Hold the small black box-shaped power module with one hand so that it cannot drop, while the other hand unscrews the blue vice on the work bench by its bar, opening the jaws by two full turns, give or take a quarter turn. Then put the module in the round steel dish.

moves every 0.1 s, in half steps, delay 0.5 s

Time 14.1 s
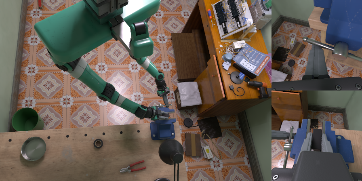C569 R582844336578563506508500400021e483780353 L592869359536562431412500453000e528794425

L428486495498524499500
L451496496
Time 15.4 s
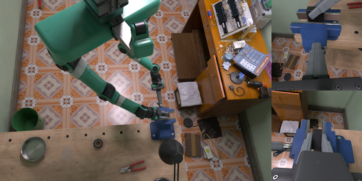C569 R583844336578563506507500400021e482780353 L574851358524554419404500471000e510793435

R389468446500526487500 L507492549502470501540
R376488437501532492500 L506498532502480501540
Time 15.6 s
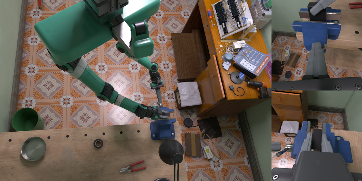C569 R582840337578563506508500400021e480782354 L574849361528555421406500467000e507793436

R371498433500536494500 L503500516502490501540
R367500432501538498500 L503500505500496500533
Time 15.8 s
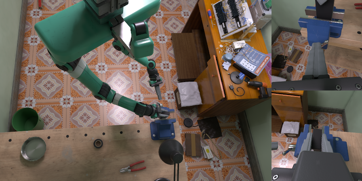C569 R579833337578563505507500400021e475785356 L573847367535556425410500457000e501791439

R366502434500540500500
R365502436499542502500
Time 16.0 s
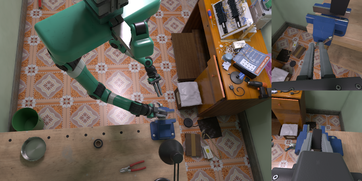C569 R572826334580559502502500400021e467789358 L574846372543557430415500448018e496789441

R364504440501542503500
R362504441501544503500
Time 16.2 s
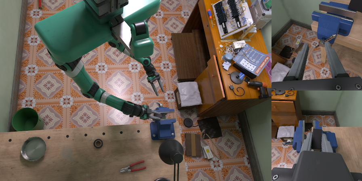C569 R563825329582557495494500400021e458792360 L574845376547557433419500442046e494788442

R362506441503544505500
R360506445503546505500
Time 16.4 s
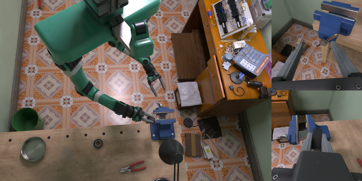C569 R552825324582556487484500401021e450794364 L574845376548558434419500441075e493788442

R362506447503548505500
R363508450503550505500
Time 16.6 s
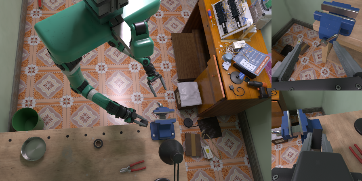C569 R541825319579557477473500404021e443794368 L574845376548557434420500441079e493788442

R364508452503550505500
R365508455504550506500
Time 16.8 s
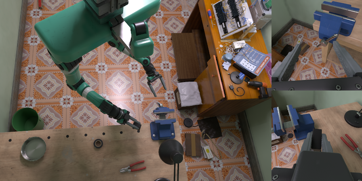C569 R530825314576557469461500408021e437794373 L574845376548557434420500441079e493788442

R367508457504550506500
R370510460503550503500
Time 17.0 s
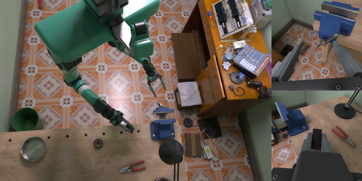C569 R518825309571559460450501413021e433793378 L574845376548557434419500441079e493788442

R369512464501552503500
R370512467500552500500
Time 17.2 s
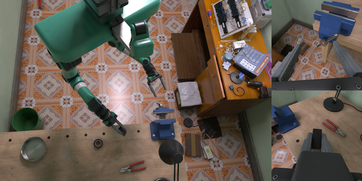C569 R507826305564560451439501421021e431792383 L574845376548557434419500441079e493788442

R369512469499552502500
R370512471500552500500
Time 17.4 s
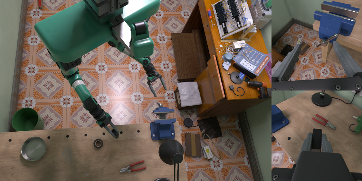C569 R496826301556561444429501430021e430791388 L574845376548557434420500441079e493788442

R370514473499552502500
R369514475499552502500
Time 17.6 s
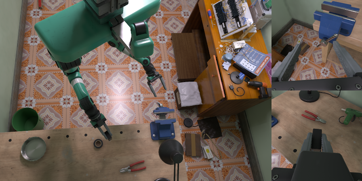C569 R486827298547563438420501440021e431790392 L574845376548557434420500441079e493788442

R369516477499552502500
R365516480500552500500
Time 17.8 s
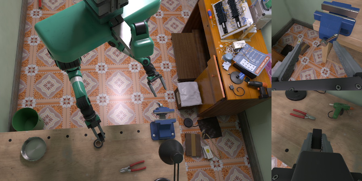C569 R475828295537563432412501452021e433789395 L574845376549557434420500441079e493788442

R363518481500554500500
R358520482500554500500
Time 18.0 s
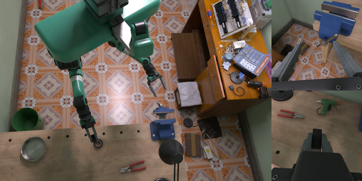C569 R465829293527563427406501465021e436789398 L574845376549557434420500441079e493788442

R354522483502552501500
R351524486502552501500
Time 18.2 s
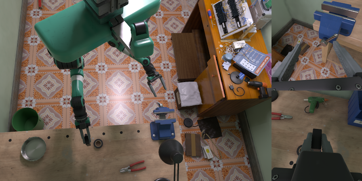C569 R454830291517563424402501479021e439788399 L574845376549557434420500441079e493788442

R346524488501550503500
R345526490499548502500
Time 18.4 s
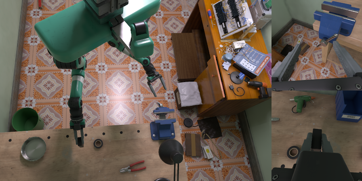C569 R444831289506562422400501493021e442789398 L574845376549557434420500441079e493788442

R346528493499546502500
R346530495500544500500
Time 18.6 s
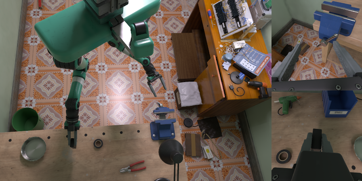C569 R433832288494562422400501508021e445789396 L574845376549557434420500441079e493788442

R349532496502540501500
R361530498502536501500
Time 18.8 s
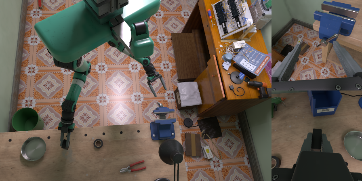C569 R421834286484563424402501522021e448791392 L574845376548557434420500441079e493788442

R380528500502530501500
R403522501500522500500
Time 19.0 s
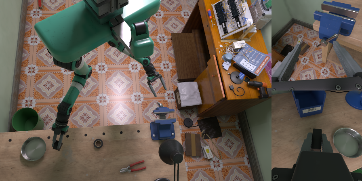C569 R409836285473563427406501535021e449792386 L574845376548557434419500441079e493788442

R425518502500516500500
R453512501500510500500
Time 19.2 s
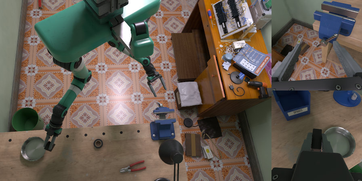C569 R396838285464562430411501546021e448793381 L574845376548557434419500441079e493788442

R477506501
hold
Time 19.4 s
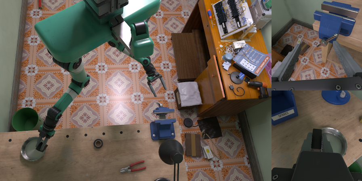C569 R384841284457563435417501555021e445794375 L574845376548557434419500441079e493788442

hold
hold
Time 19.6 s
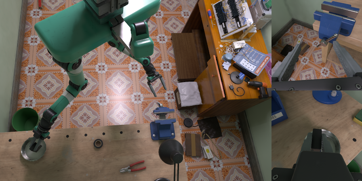C569 R376843284453563438421501561021e442794370 L574845376548557434419500441079e493788442

hold
R498514499
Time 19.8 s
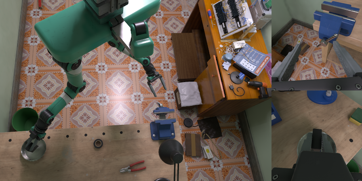C569 R371844284451563439423501564021e440794368 L574845376548557434420500441079e493788442

R498530499
R498546499
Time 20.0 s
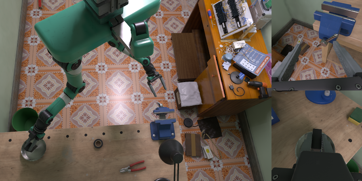C569 R370844284450563440423501564021e440794367 L575845376549557434420500441079e493788442

R500552500
R500548500
R500540500
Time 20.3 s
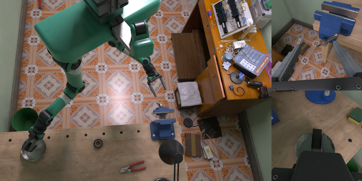C569 R370844284450563440424501564021e440794367 L574845376549557434420500441079e493788442

R500528500
R502520501
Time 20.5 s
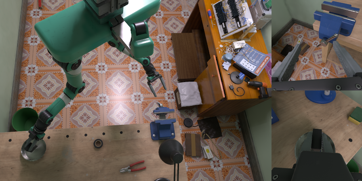C569 R370846284450563440423501564021e439794367 L574845376549557434420500441079e493788442

hold
R500506500
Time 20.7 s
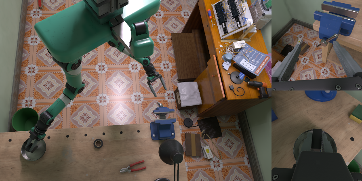C569 R370850284450563440423501564021e438794366 L574845376549557434420500441079e493788442

hold
hold
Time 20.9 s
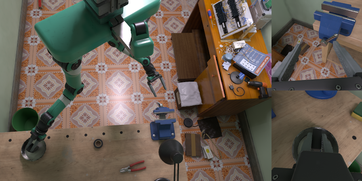C569 R369854284450563440423501564021e438794365 L574845376549557434420500441079e493788442

hold
R500500500
